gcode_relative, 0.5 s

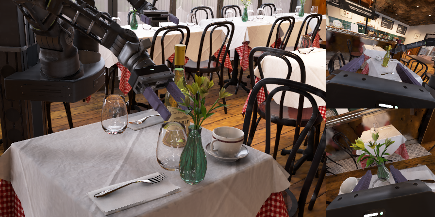R 516 -636 927, 61 -59 -53, -69 -72 0, 64. L 416 110 1060, 37 -92 -7, -93 -37 -1, 110. Camera 550 -1591 1261, -7 94 -32, 100 8 3

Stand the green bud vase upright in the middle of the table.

T1 G91 G1 X50.4 Y-48.7 Z-42.9 A-0.4 B-0.2 C0.0 S63.8
T2 G91 G1 X0.3 Y-0.6 Z-0.1
